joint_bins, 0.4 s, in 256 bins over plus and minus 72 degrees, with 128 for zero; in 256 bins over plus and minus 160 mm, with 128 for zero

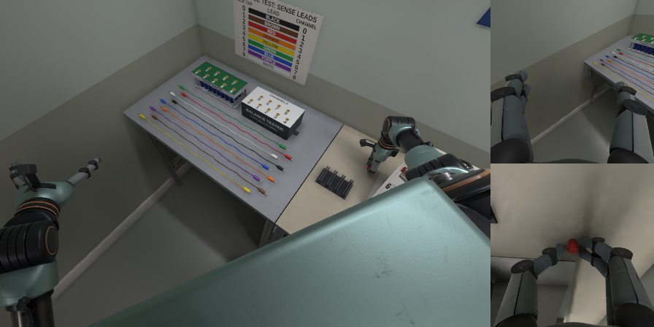R joints 10 47 41 44 -69 18, 329 -682 22, -10 -7 -99, 61 -79 0, 20, tips 0 -19 145, 12 18 146, -12 18 146. L joints -13 17 136 0 -55 92, 531 281 349, 93 4 -37, -5 -97 -25, 126, tips 0 75 145, 12 -74 147, -12 -74 147. Torso joints 935. Base. Camera 115 -28 801, 47 -20 -86, -39 -92 0

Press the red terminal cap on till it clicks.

128 128 128 128 128 128 16 128 132 128 128 124 128 128 122 128 128 128 128 128 128 128 255 128 128 128 128 128 128 128 128 128 128 128 128 128
